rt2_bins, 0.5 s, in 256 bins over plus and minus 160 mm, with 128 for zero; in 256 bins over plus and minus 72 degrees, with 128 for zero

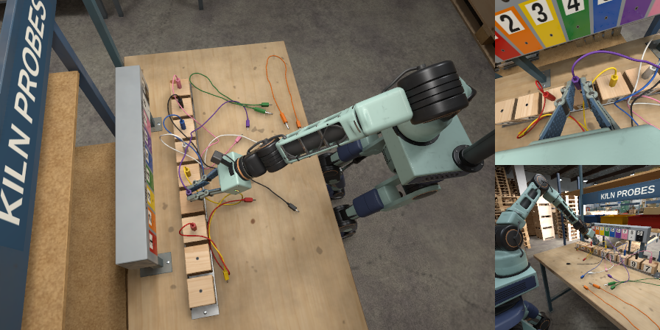R 733 102 144, 77 0 -64, 1 -100 0, 16. Base. Camera 664 421 1008, -10 -40 -91, -99 16 4

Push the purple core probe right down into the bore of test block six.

0 128 128 128 128 128 128 255 128 128 128
